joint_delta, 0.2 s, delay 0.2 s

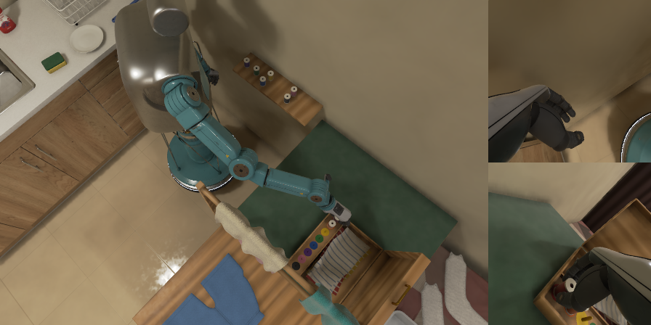R joints 40 44 -2 42 19 -48 27, 519 -685 853, 4 -6 -100, 64 -76 7, 20, tips 15 27 125, 21 62 126, 4 62 125. L joints 2 34 -66 65 -11 -39 118, 163 293 513, -26 -21 -94, -72 -60 34, 30, tips 15 -24 124, 21 -69 125, 4 -69 125. Torso joints 345. Base. Camera 161 -876 2226, 4 35 -94, 97 -25 -6

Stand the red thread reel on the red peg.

R502498499494499506500501t500499500i500501500m500501500 L500500500500500500500501t500500500 B500500500
